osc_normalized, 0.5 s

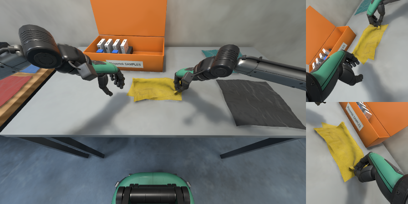R 522 -123 23, -1 0 -100, 87 50 -1, 0, tips 15 46 121, 17 58 125, 4 55 124, -12 51 122, -28 53 109. L 479 149 76, -1 1 -100, -82 57 1, 35, tips 15 -22 124, 21 -72 125, 4 -72 125, -13 -73 122, -28 -74 109. Base. Head 0 38. Camera 197 0 369, 60 0 -80, 0 -100 0

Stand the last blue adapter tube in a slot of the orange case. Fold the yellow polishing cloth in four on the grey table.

[0.000, 0.000, 0.000, 0.000, 0.000, 0.000, 1.00, 0.000, 0.000, 0.000, 0.000, 0.000, 0.000, 0.000, 0.000, 0.000, 0.000, 0.000, 0.000, 0.000, 0.000, 0.000, 0.055, 0.028, -0.017, -0.007, 0.002, -0.451, 0.27, 0.000, 0.000, 0.000, 0.000, 0.000, 0.000, 0.000, 0.000, 0.000, 0.000, 0.000, 0.000, 0.000, 0.000, 0.000, 0.000, 0.000, 0.000, 0.000, 0.000]
